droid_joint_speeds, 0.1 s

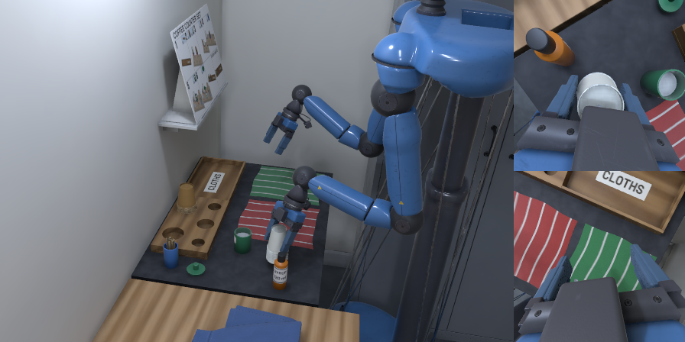R joints 11 5 115 23 -101 -46, 515 -210 182, 35 33 -88, 69 -73 0, 94. L joints -8 -22 125 -23 -92 63, 347 270 97, 23 37 -90, 85 -52 0, 65. Torso joints 746. Base. Camera 8 1572 1101, 27 -83 -49, -94 -33 4

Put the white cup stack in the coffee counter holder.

[0.00, 0.00, 0.01, 0.00, 0.00, 0.00, 0.00, 0.44, 0.49, -0.26, 0.19, 0.07, -0.75, 0.37, 0.000, 0.000, 0.000, 0.00]
